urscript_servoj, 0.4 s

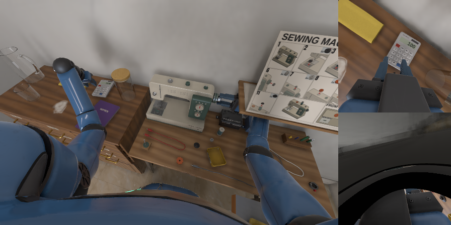R joints 18 38 52 90 -103 1, 644 -169 205, 8 100 0, -2 0 -100, 44. L joints 40 40 90 9 -100 -14, 589 598 228, 46 19 -87, 37 -93 0, 36. Torso joints 560. Base. Camera 103 15 757, 57 12 -81, 20 -98 0
servoj([0.3116, 0.6712, 0.8990, 1.5693, -1.7974, 0.0179]) # right
rq_move(134) # right
servoj([0.6990, 0.6904, 1.5679, 0.1573, -1.7521, -0.2482]) # left
rq_move(157) # left
set_torso([0.560])
set_base([0.000, 0.000, 0.0000])

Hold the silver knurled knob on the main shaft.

servoj([0.3108, 0.6773, 0.8844, 1.5720, -1.8051, -0.9204]) # right
rq_move(131) # right
set_base([0.000, 0.000, -0.0001])
